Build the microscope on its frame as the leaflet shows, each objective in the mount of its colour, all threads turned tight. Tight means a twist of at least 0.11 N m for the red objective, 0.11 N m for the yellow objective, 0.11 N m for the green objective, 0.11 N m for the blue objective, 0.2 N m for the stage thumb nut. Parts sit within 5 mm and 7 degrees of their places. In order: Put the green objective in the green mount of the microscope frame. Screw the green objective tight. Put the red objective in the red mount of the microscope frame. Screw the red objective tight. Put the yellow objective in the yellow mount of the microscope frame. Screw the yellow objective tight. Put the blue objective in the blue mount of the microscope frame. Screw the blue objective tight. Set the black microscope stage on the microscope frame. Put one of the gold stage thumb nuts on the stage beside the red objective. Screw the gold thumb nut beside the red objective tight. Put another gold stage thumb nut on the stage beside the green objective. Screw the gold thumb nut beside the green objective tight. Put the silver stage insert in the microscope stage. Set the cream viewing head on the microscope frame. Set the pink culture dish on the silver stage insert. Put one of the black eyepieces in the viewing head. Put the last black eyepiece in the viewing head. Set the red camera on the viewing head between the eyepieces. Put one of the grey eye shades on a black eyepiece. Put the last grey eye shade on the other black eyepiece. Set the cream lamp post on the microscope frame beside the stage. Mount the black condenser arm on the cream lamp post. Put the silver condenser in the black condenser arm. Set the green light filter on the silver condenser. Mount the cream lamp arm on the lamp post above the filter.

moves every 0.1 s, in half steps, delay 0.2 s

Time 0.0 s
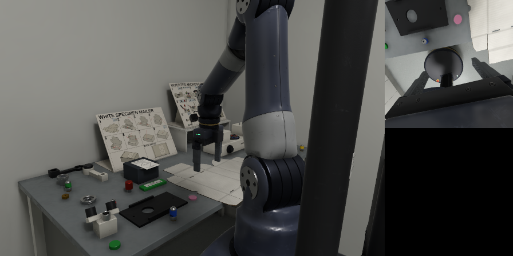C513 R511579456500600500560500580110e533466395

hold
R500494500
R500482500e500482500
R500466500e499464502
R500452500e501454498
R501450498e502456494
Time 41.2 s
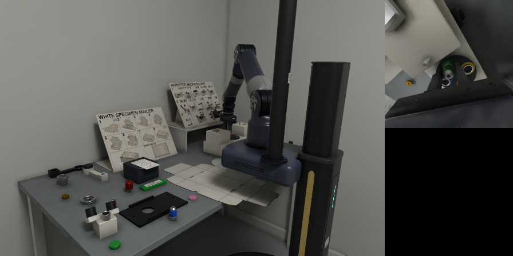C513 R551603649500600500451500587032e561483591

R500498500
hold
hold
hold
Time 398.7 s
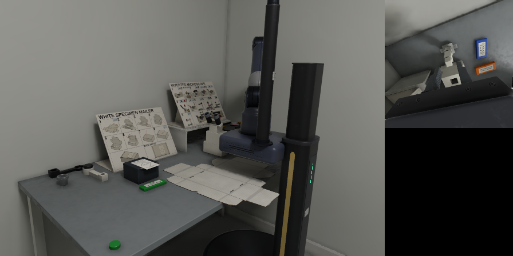C513 R608567705500600500572500430040e591469631

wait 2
R500522500500494500500
R501546501500490500500
R501566501
R500574500
R499572499
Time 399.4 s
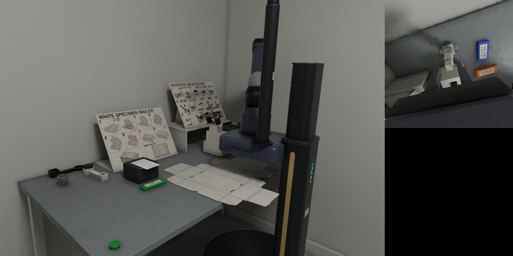C513 R608576705500600500575500434040e592473635

R499556499
R499540499
R500530497
R500516497
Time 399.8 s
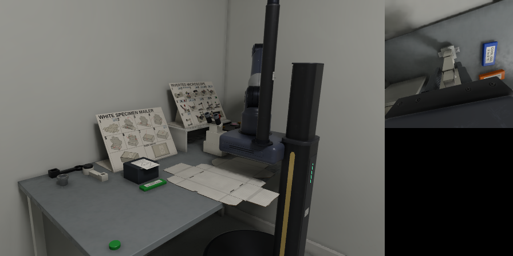C513 R608589705500600500575499434040e593479640

hold
R500498500
R500498500500500500495
hold
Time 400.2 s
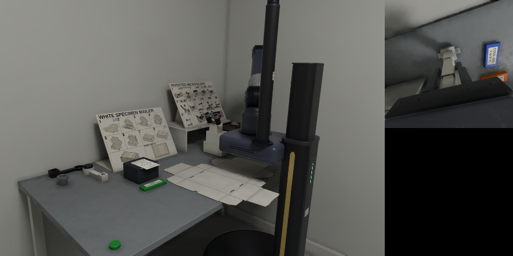C513 R608591705500600500575500434040e593480640

R500500497501500501495
hold
R499498499500500500495
hold
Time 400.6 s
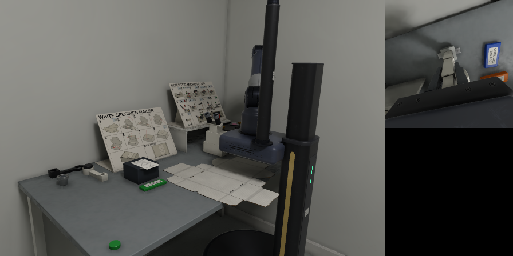C513 R608591705500600500575500434030e593480640

R499498499500500500495
hold
hold
hold
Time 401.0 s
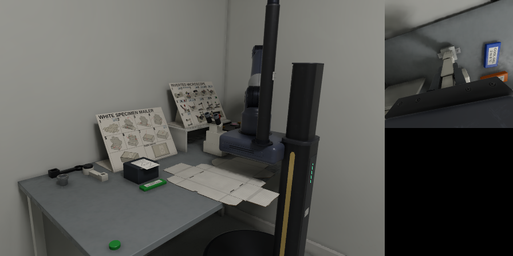C513 R608591705500600500575500434024e593480640

R499498499500500500495
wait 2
R500470497
R500440497
R497410497
R495394494
R488386490
